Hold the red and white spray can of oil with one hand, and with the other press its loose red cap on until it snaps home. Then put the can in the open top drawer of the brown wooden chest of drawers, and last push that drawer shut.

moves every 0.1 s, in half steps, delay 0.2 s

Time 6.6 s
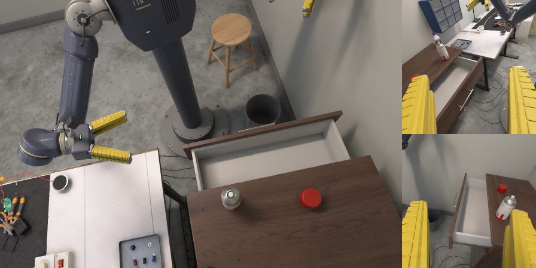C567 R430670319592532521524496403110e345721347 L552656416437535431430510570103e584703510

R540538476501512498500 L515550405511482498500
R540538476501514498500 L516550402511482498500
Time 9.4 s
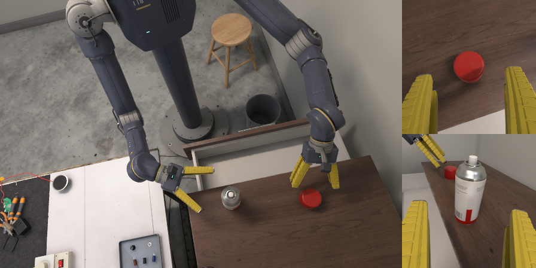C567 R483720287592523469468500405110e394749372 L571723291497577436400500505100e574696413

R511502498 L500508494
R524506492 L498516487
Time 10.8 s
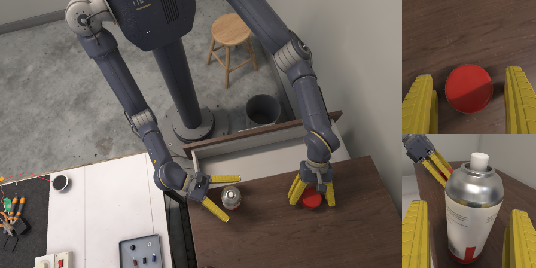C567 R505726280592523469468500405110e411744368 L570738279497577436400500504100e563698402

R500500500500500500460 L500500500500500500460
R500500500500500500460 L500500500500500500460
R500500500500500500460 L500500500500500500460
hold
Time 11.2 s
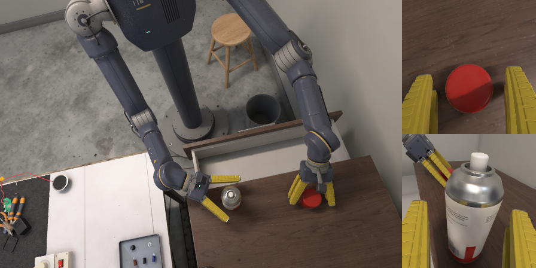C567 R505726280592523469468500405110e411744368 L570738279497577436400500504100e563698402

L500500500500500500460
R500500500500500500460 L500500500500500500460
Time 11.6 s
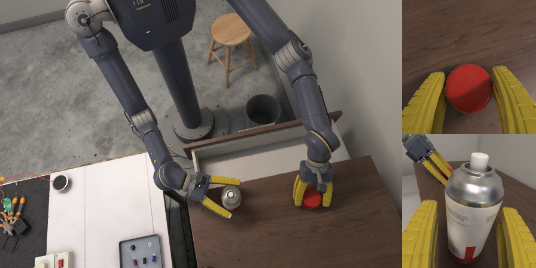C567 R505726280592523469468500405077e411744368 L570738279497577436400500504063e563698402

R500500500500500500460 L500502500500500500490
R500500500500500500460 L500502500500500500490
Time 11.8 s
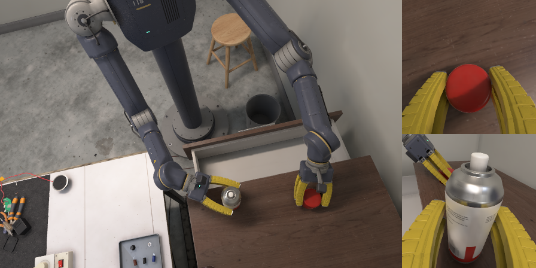C567 R505726280592523469468500405068e411744368 L570738279497577436400500504060e564698402

R500500500500500500490 L500502500500500500490
R500500500500500500490 L500502500500500500490
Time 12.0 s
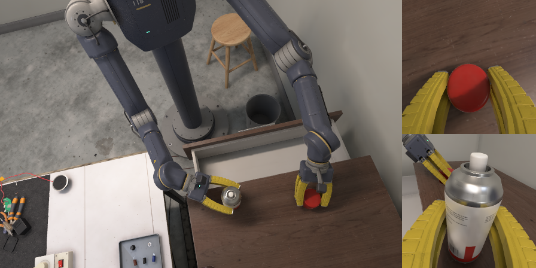C567 R505726280592523469468500405063e411744368 L570738279497577436400500504057e564698402

R500500500500500500490 L500500500500500500490
hold
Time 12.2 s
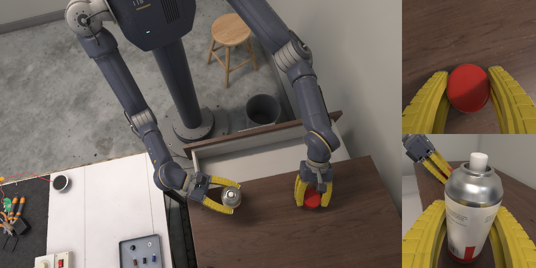C567 R505726280592523469468500405063e411744368 L570738279497577436400500504058e563698403

R502500501 L500500500
R508492503 L499490504500500500490
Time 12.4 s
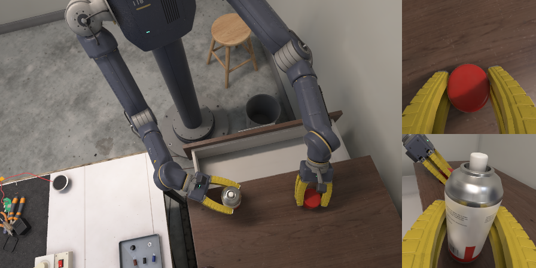C567 R505726280592523469468500405063e411744368 L570738279497577436400500505056e564698403

R518482509500496500500 L494476511500502500490
R538470518500490500500 L488454521500504500490
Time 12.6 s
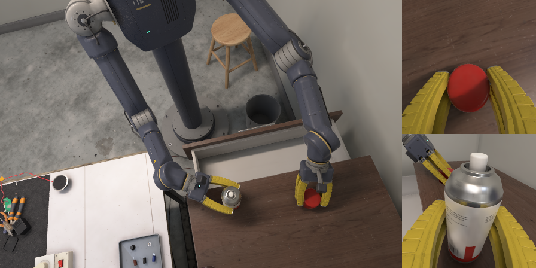C567 R505726280592523469468500405063e411744368 L570737279497577436400500504055e564698403

R556464528500484500500e529478478 L482440532500506500500
R574470537500476500500e537472475 L478430545500508500500
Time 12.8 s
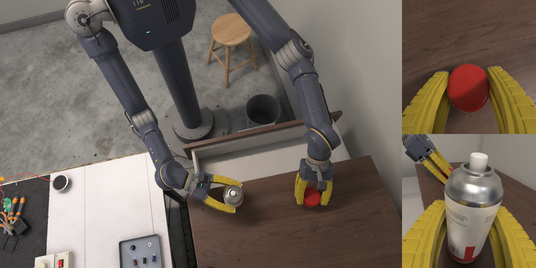C567 R509723281593523472471500404063e413743367 L569733281497576436400500506055e566697405

R583480542500470500500e539466469 L472428556502510501500
R586488543500466500500e538462465 L468428561502510501500
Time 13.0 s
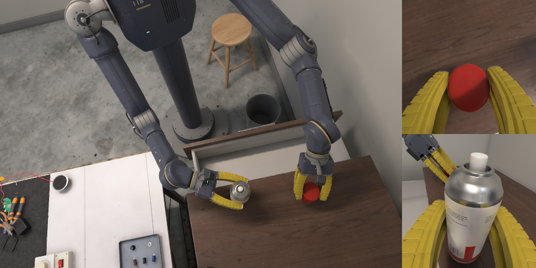C567 R514720284595523477476500403063e415741365 L567728284496576436400500507055e569696407

R585492543500466500500e540458465 L466430564501512503500
R571494538500470500500e538460471 L466432566501512503500
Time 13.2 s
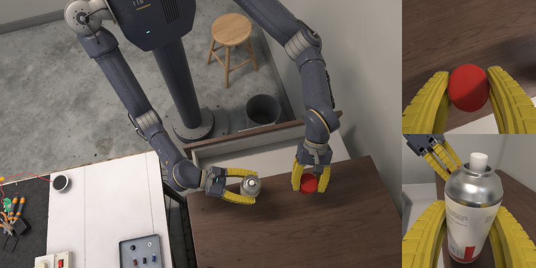C567 R526718290597523491491500400063e421736360 L563718292494577436401501511055e576694413

R557496531500478500500 L463430568502512501500
R534498518500486500500 L460430564502512501500
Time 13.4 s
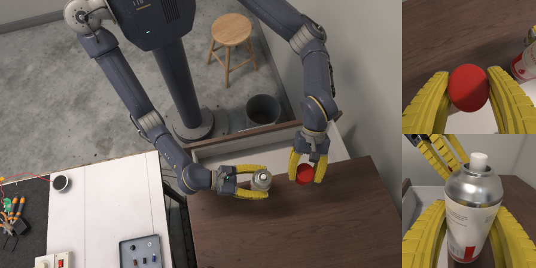C567 R532718293597523500500500400063e423733358 L561713297491576436401500514055e578693416

R516498508 L458430557501512503500e524474521
R505500504500498500500 L452428540501514503500
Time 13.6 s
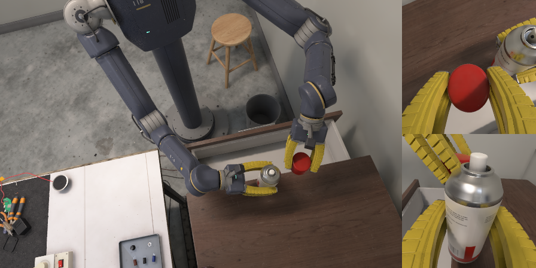C567 R538718296597522508508500400063e428729355 L556704306489577437402501519055e583688422

R502498501 L446430521502514501500
L442440490500512500500
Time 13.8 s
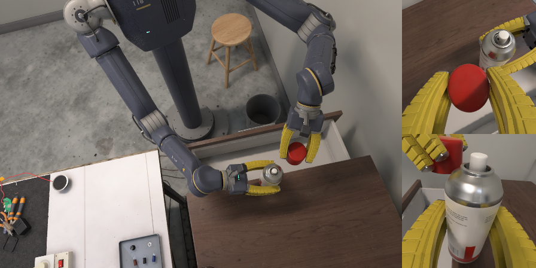C567 R539718297597523508509500400063e428729355 L551696311485576437403500523055e585686423

L442454460500510500500
L449472435500508500500
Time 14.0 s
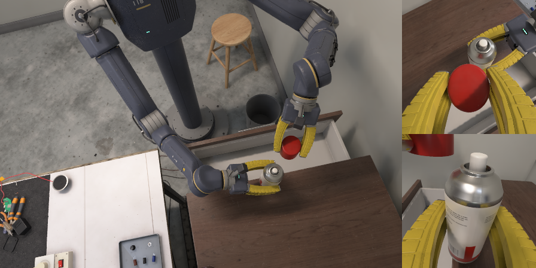C567 R539718296597522508509500400063e428728355 L545690310483576438404500527055e585682419

L458484426500506500500
L473494439500504500500
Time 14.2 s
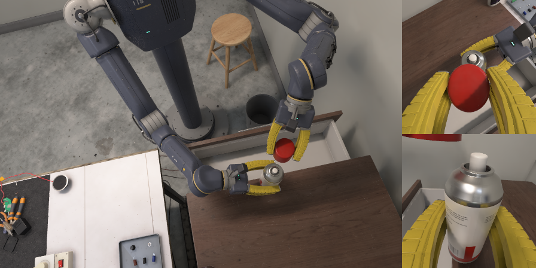C567 R539718296597523508509500400063e428728355 L540687304481577439405500531055e581679412

L483498458
L495498479
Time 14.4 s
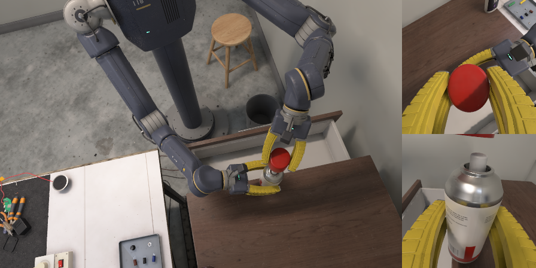C567 R539718296597523508509500400063e428728355 L537686298479577440405500532055e579678408

L498500493
hold
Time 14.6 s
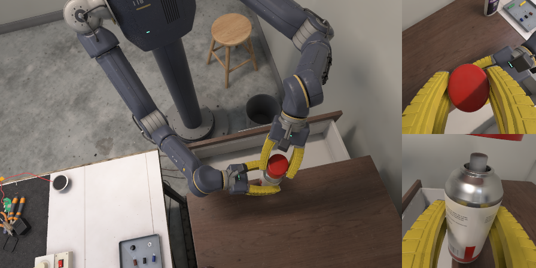C567 R539718296597523508509500400063e428728355 L535686294479577440405500532055e575676403

hold
L500506500
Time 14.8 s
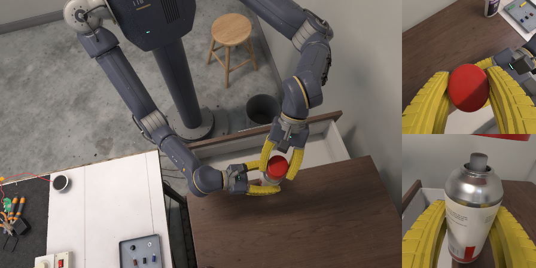C567 R539718296597522508509500400063e428728355 L535686294480577439405500532055e575676403

L502514501
L502526501499500502500
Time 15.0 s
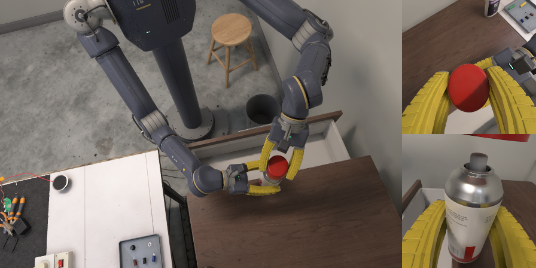C567 R539718296597522508509500400063e428728355 L535686294480577439405500532055e575677404

L502534501e495532507
L500538500
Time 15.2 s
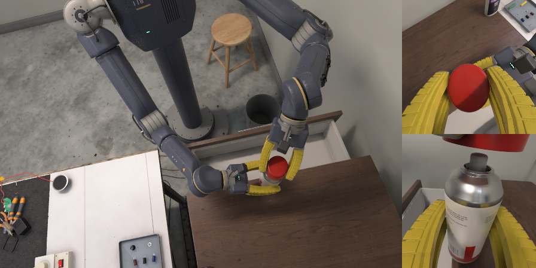C567 R539718296597522508509500400063e428728355 L536688294479577439405500532055e575677404

L498536499498500499490
L500530500498500499490
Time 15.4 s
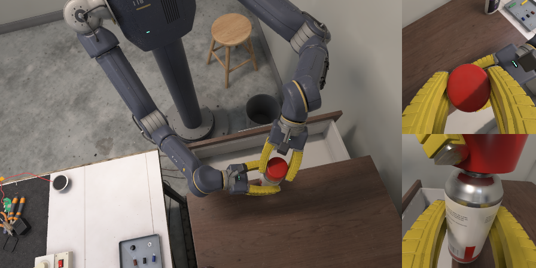C567 R539718296597523508509500400063e428728355 L536693294479576439405499532058e574682405

L500526500500500500490
L500520500500500500490
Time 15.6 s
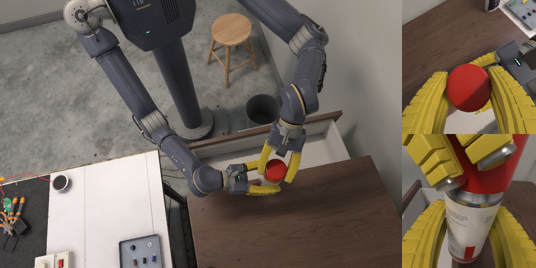C567 R539718296597522508509500400063e428728355 L536696294479576439405500532060e574684406

L500520500501500498490
L500522500
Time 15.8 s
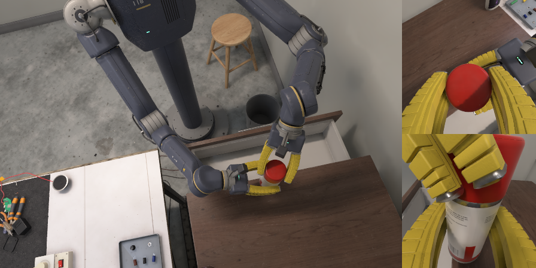C567 R539718296597523508509500400063e428728355 L536697294479576439405500532061e574685406

L500520500
L500518500
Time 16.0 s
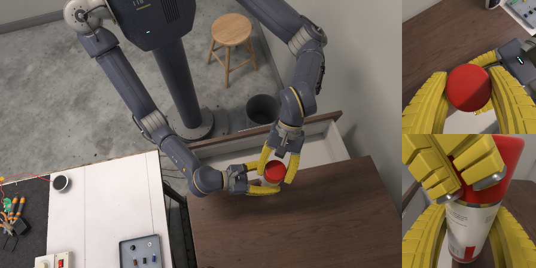C567 R539719296597523508508500400063e428729355 L536698294479576439405500532061e574685406

hold
hold
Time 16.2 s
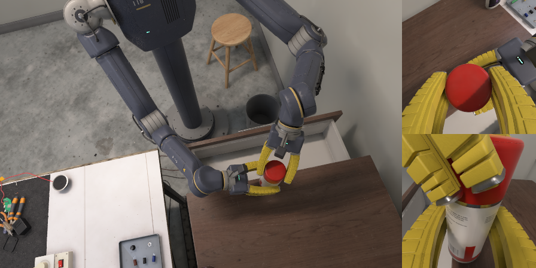C567 R539719296597523508508500400063e428729355 L535699294479576439405500532062e574686406

L500514500
L500510500
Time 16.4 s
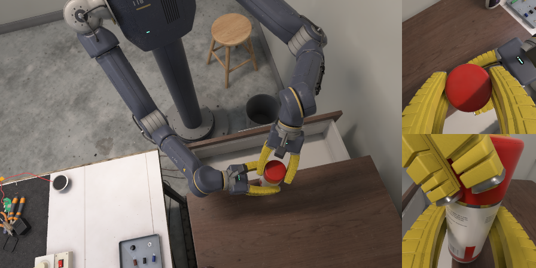C567 R539719296597523508508500400063e428729355 L535698294479576439405500532062e574686406

L500502500
L500498500
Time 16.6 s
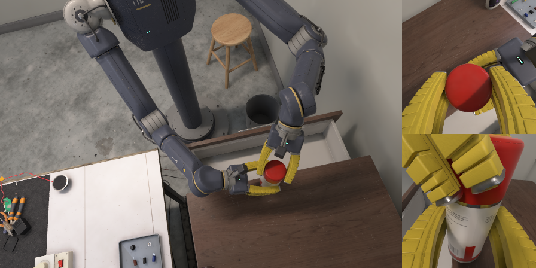C567 R539718296597523508509500400063e428728355 L536698294479576439405500532062e574685406

L500494500
R497500501 L500494500
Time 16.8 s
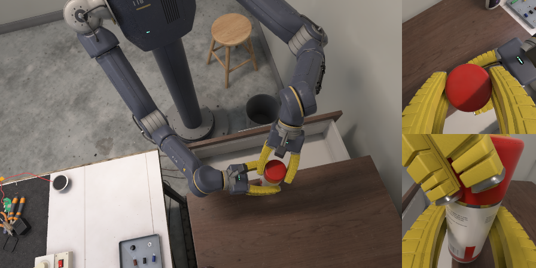C567 R539717296597522508509500400063e429728355 L536697294479576439405501532062e574685406

L501494498
L501494498
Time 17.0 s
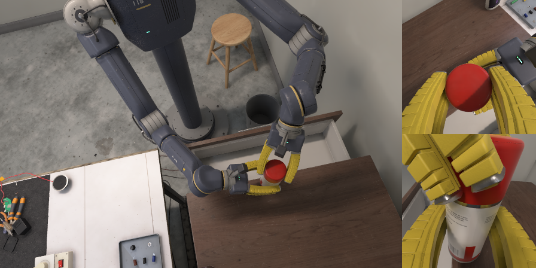C567 R539717296597522508509500400063e428728355 L535697294479576439405500532062e574684406

hold
hold
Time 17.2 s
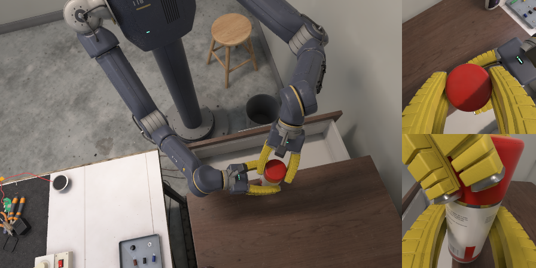C567 R539717296597522509509500400063e428728355 L535696294479577439405500532062e574684406

L501496498499500502526
hold
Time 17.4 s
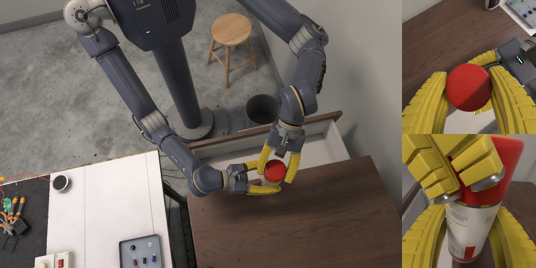C567 R539717296597522509509500400063e428728355 L535696294479577439405500532062e574684406

hold
hold
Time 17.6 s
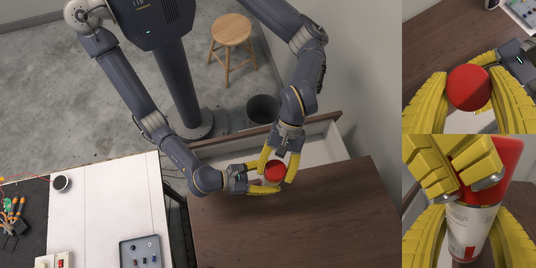C567 R539717296597523509509500400063e428728355 L535696294479577439405500533062e574684406

hold
hold
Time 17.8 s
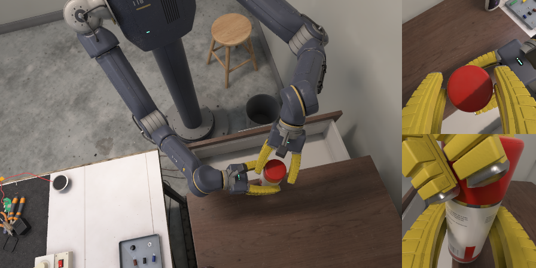C567 R539717297597522508509500400063e428728355 L536696294479576439405500533082e574684406

L501498503
L502488511
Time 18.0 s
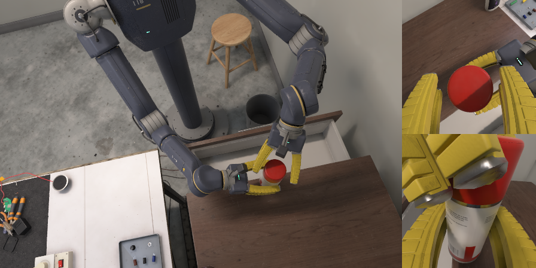C567 R539718297597522508509500400063e428728355 L536696294479576439405500532088e574684406

L506478525
R494500504501500504500 L509468548498502499500
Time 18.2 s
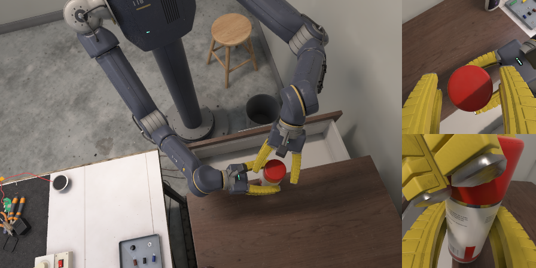C567 R539718296597522508509500400063e428728355 L536695295479576439405499532088e575683406

R488502509499500510500 L510470567
R477502517497498520500 L506488585497504501500
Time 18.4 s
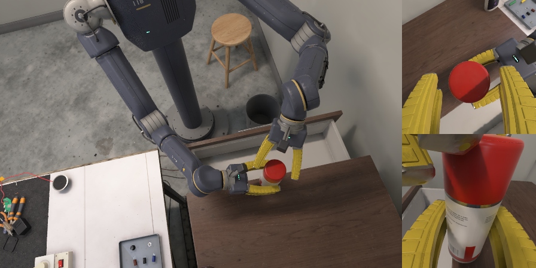C567 R538718297597524508509500400063e428729355 L537692299479576438406500533088e578682409

R468504525496498528500 L501514592497506501500e535532574
R464504530494498534500 L494538594499506502500
